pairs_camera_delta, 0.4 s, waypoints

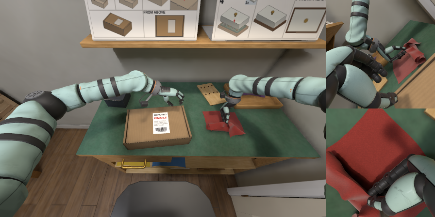R 335 71 588, -3 100 -7, 2 7 100, 0, tips 12 28 104, 18 36 103, 5 38 105. L 62 -24 521, 39 56 73, -92 27 29, 29, tips 12 -19 104, 18 -60 105, 3 -60 105. Base. Head 0 43. Camera 538, 0 -62 -79

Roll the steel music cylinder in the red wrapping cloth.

R: position x=+1 y=-8 z=+17 rotation rx=-2.1 ry=-0.4 rz=-0.2 thumb thumb_x=+3 thumb_y=+18 thumb_z=-6 index index_x=-2 index_y=-11 index_z=-5 middle middle_x=-1 middle_y=-6 middle_z=-4 | L: position x=+0 y=+0 z=+0 rotation rx=-0.2 ry=+0.0 rz=-0.5 grip=+1 thumb thumb_x=+0 thumb_y=-1 thumb_z=+0 index index_x=+0 index_y=+1 index_z=+0 middle middle_x=+0 middle_y=+0 middle_z=+0 | base forward=+0 left=+0 turn_left=+0.0 | head pan=-0.1 tilt=-0.1
